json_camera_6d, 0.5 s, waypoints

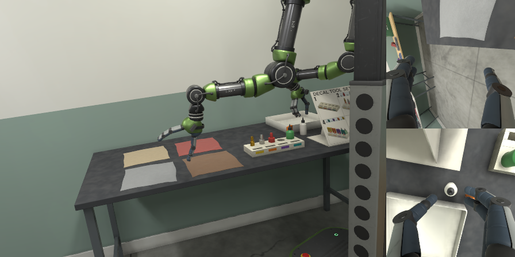R 631 -89 1672, 23 97 3, -88 22 -42, 52, tips 0 -35 145, 12 34 146, -12 34 147. L -74 80 1188, -62 77 15, 78 59 21, 126, tips 0 75 145, 12 -74 147, -12 -74 147. Base. Camera 1331, -12 -96 -25
{"right": {"position": [0.631, -0.089, 1.672], "rotation": [0.418, -0.073, -0.906, -0.880, 0.216, -0.423], "gripper": 0.052, "thumb": [0.000, -0.035, 0.145], "index": [0.012, 0.034, 0.146], "middle": [-0.012, 0.034, 0.147]}, "left": {"position": [-0.074, 0.080, 1.188], "rotation": [-0.075, -0.245, 0.967, 0.783, 0.586, 0.209], "gripper": 0.126, "thumb": [0.000, 0.075, 0.145], "index": [0.012, -0.074, 0.147], "middle": [-0.012, -0.074, 0.147]}, "base": [0.000, 0.000, 0.000]}

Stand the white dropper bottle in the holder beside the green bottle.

{"right": {"position": [0.643, -0.020, 1.686], "rotation": [0.000, 0.004, -1.000, -0.992, 0.123, 0.000], "gripper": 0.052, "thumb": [0.000, -0.034, 0.145], "index": [0.012, 0.034, 0.147], "middle": [-0.012, 0.033, 0.147]}, "left": {"position": [-0.074, 0.080, 1.188], "rotation": [-0.075, -0.245, 0.967, 0.783, 0.586, 0.209], "gripper": 0.126, "thumb": [0.000, 0.075, 0.145], "index": [0.012, -0.074, 0.147], "middle": [-0.012, -0.074, 0.147]}, "base": [0.000, 0.000, 0.000]}
